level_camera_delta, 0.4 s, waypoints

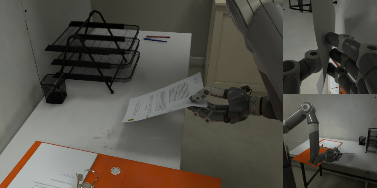R 180 607 821, -85 26 46, 23 97 -12, 0, tips 0 -13 177, 30 0 177, 0 9 180, -30 1 178. Camera 752, -1 57 82, 100 1 0

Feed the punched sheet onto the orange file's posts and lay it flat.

R500492501501499502500t500507498i500500500m500493497r500500500
